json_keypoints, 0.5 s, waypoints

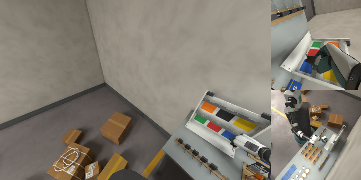R 565 -413 154, 63 -25 -73, 37 93 0, 14, tips 15 27 124, 15 67 125, 6 45 63, -10 43 56, -22 41 51. Base. Camera 70 32 751, 72 35 -60, 43 -90 0
{"arm": {"points": [489.3, -383.0, 241.7, 558.9, -428.8, 153.6, 571.5, -397.2, 153.7], "thumb": [15.3, 26.8, 124.0], "index": [15.2, 67.0, 125.2], "middle": [6.2, 44.8, 63.3], "ring": [-10.1, 42.6, 56.4], "little": [-21.7, 41.4, 51.4]}, "base": [0.0, 0.0, 0.000]}

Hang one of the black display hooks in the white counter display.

{"arm": {"points": [567.3, -402.6, 272.8, 639.4, -442.3, 184.9, 646.9, -423.6, 184.9], "thumb": [16.2, 42.8, 120.0], "index": [17.2, 51.4, 120.7], "middle": [6.2, 44.7, 62.2], "ring": [-10.2, 42.5, 56.3], "little": [-21.1, 40.6, 52.1]}, "base": [0.0, 0.1, 0.000]}
